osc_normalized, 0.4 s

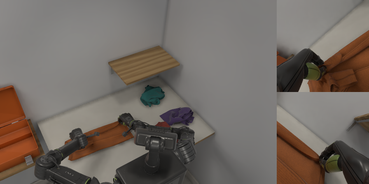R 580 -156 25, 50 6 -87, 86 10 50, 0, tips 16 48 121, 20 59 126, 4 55 125, -13 51 122, -28 54 109. L 586 147 35, 19 -2 -98, -98 8 -20, 0, tips 18 -49 121, 17 -62 127, 3 -54 125, -13 -50 122, -28 -52 110. Base. Camera -413 395 1429, 59 -41 -70, -53 -85 5

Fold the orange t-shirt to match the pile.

[-0.013, 0.001, 0.010, 0.000, 0.000, 0.000, 0.31, -0.017, -0.226, 0.060, 0.010, 0.151, 0.030, -0.003, 0.114, 0.016, 0.000, 0.079, -0.001, 0.002, 0.082, -0.001, -0.014, 0.000, 0.008, 0.014, -0.003, 0.000, 0.29, -0.021, 0.243, 0.054, 0.005, -0.159, 0.023, 0.002, -0.114, 0.017, 0.006, -0.086, -0.002, 0.002, -0.076, 0.000, 0.000, 0.000, 0.000]
